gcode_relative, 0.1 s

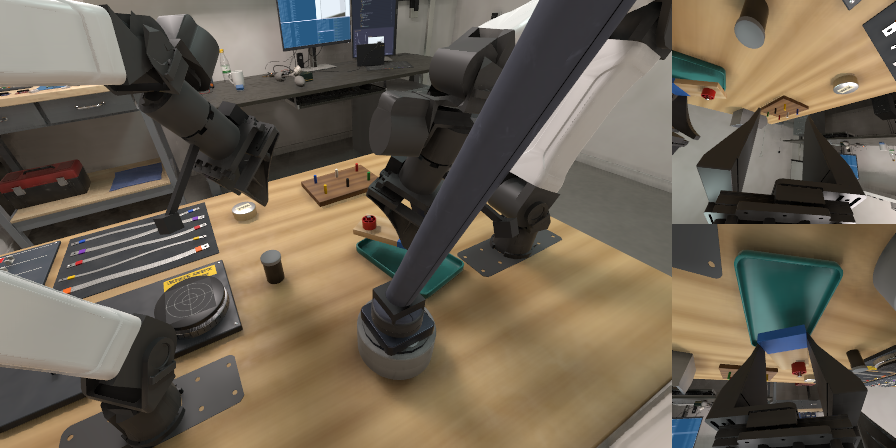R 115 -121 65, 35 15 -92, -49 87 -4, 54. L 264 106 139, 32 -53 -79, 88 47 4, 59. Camera -192 159 385, 74 -33 -59, -45 -89 -6

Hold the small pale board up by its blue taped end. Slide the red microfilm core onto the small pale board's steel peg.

T1 G91 G1 X-11.4 Y-2.7 Z-3.6 A0.6 B-0.9 C-5.2 S49.5
